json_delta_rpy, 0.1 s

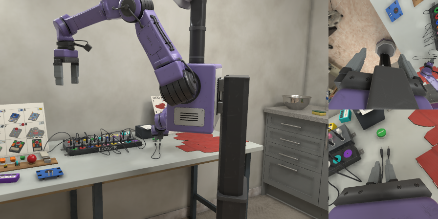R 336 -446 61, 30 -66 -68, -91 -41 0, 16. L 536 151 429, 0 0 -100, 0 -100 0, 94. Base. Camera -127 1146 503, 26 -95 -16, -97 -26 1

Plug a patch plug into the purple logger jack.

{"right": {"position": {"x": 5.1, "y": -7.4, "z": -5.0}, "rotation": {"roll": -2.8, "pitch": -1.2, "yaw": -0.5}}}
